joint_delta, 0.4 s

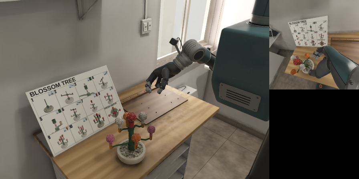R joints 29 38 -46 142 40 -79 98, 359 49 282, -18 73 -66, 95 -5 -31, 44, tips 15 17 125, 24 76 126, 6 76 126, -10 40 66, -21 39 59. Torso joints 817. Camera -97 619 703, 61 -61 -50, -70 -71 1

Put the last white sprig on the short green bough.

R507512513504523501498501t500500500r500500499l500500500
